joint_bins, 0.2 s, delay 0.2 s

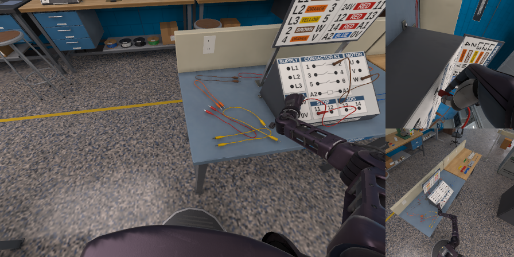R joints 60 49 -88 71 -29 -59 68, 650 -419 116, 44 -81 -38, 84 23 48, 1, tips 12 30 104, 13 49 105, 6 38 53, -8 36 47, -19 35 43. Torso joints 721. Base. Head 6 55. Camera 123 6 582, 57 7 -82, 11 -99 0

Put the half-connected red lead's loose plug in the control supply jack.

134 139 126 141 138 139 130 26 127 125 128 127 132 128 128 128 128 128 128 128 128 128 128 127 128 128 128 128 128
